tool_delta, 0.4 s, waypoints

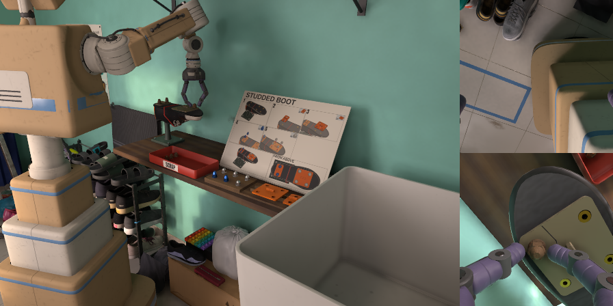R -144 326 1458, 0 100 0, -98 0 -22, 20, tips 0 -19 146, 0 18 147. L -741 542 1419, 0 100 0, 97 0 -26, 126, tips 0 75 146, 0 -74 147. Base. Camera 1269, 0 35 94, 100 0 0

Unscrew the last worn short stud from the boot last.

R500500501500500607501t500500500i500500500 L500500500500500500500 B500500500
